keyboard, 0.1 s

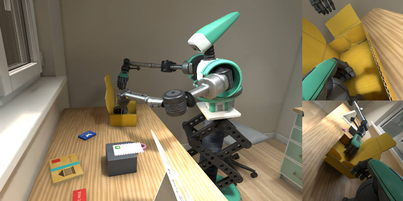R -191 354 1371, -11 98 -19, 5 -18 -98, 59, tips 15 12 124, 21 87 126, 4 85 125, -12 85 122, -27 85 110. L -153 478 1061, 0 100 1, 34 1 -94, 44, tips 15 -17 124, 21 -76 125, 4 -76 125, -12 -77 122, -27 -79 109. Base. Camera 495, 1 31 95, 100 -5 0

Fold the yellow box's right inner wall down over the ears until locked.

R> a1 f8 k1 j1 x1 thumb 0 2 0 index 0 5 0
